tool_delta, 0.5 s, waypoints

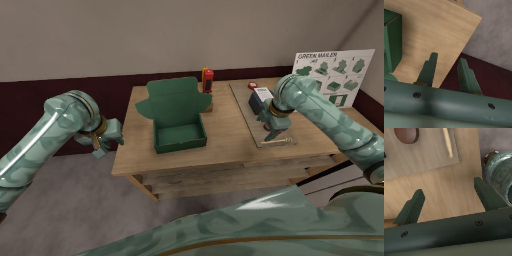R 290 438 328, 7 99 13, 8 12 -99, 84. L -279 426 251, -7 98 17, -96 -2 -27, 35. Base. Head -15 53. Camera 573, 0 80 60, 100 0 0

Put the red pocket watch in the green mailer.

R500500500 L500500500 B457432632 E500500
